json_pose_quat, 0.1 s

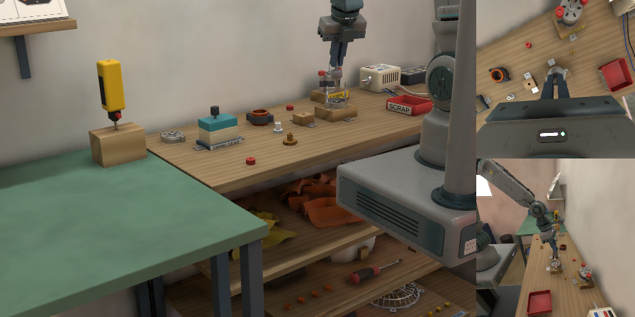R 509 -47 951, 32 -9 -94, -27 -96 0, 7. Camera -677 888 1252, 83 -44 -35, -48 -87 -4
{"arm": {"position": [0.509, -0.047, 0.951], "rotation": [0.023, 0.977, -0.132, 0.169], "gripper": 0.007}}

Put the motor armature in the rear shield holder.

{"arm": {"position": [0.509, -0.047, 0.933], "rotation": [0.024, 0.976, -0.131, 0.170], "gripper": 0.000}}
